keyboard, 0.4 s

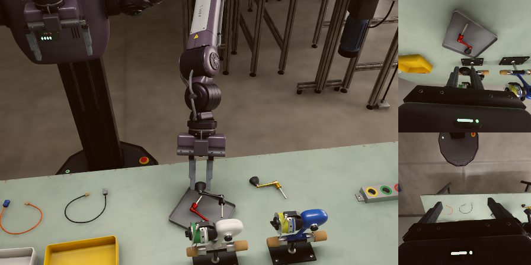R -330 499 799, 0 100 0, 98 0 19, 110. L 3 713 560, -3 81 -59, 100 -1 -6, 26. Camera 834, 0 70 72, 100 0 0

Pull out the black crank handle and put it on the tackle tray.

L> d15 f34 w19 i2 e15 l1 x26
